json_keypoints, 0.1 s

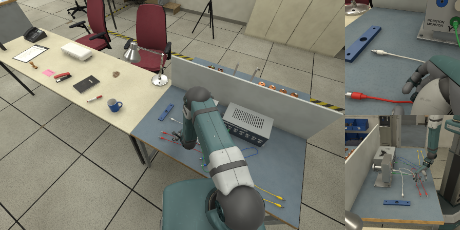R 532 145 51, 18 59 -79, 82 -54 -21, 13, tips 17 27 107, 17 67 108, 7 44 74. Base. Camera 13 172 1010, 59 -1 -81, -1 -100 0
{"arm": {"points": [510.1, 74.8, 145.1, 518.5, 154.2, 54.1, 545.6, 136.3, 47.0], "thumb": [16.8, 27.0, 106.6], "index": [17.2, 66.9, 107.9], "middle": [6.6, 43.7, 73.7]}, "base": [0.0, 0.0, 0.000]}

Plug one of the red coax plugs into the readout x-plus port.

{"arm": {"points": [508.6, 116.5, 140.8, 509.4, 186.8, 42.1, 540.2, 174.4, 39.2], "thumb": [16.7, 27.0, 106.6], "index": [17.2, 66.7, 107.8], "middle": [6.6, 43.6, 73.2]}, "base": [0.1, 0.0, 0.000]}
